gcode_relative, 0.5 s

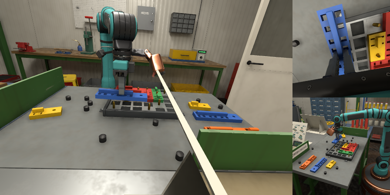R 633 -37 107, 0 -1 -100, -92 39 0, 11. Camera 1130 -166 303, -83 40 -39, 40 91 7

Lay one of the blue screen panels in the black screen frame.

G91 G1 X-16.4 Y70.1 Z-14.6 A0.0 B0.1 C0.4 S0.4
